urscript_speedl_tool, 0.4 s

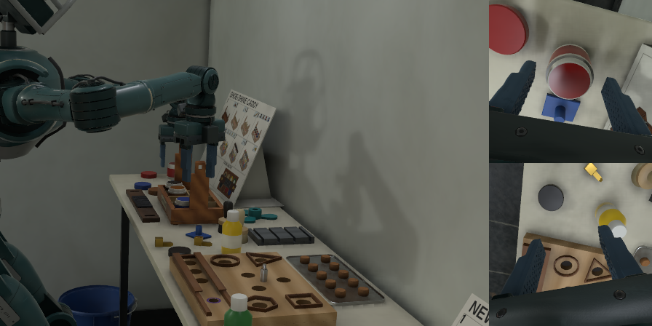R -83 387 1686, 1 100 1, 72 -1 69, 58. L -193 524 2426, -1 100 0, 96 1 28, 72. Base. Camera 574, 1 21 98, 100 -5 0

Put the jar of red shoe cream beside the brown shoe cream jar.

speedl(in_tool([0.000, 0.000, 0.000, 0.00, 0.00, 0.00]), a=5) # right
rq_move(119) # right
speedl(in_tool([0.000, -0.001, 0.003, 0.00, 0.00, 0.00]), a=5) # left
rq_move(180) # left
set_base([0.000, 0.000, 0.000])
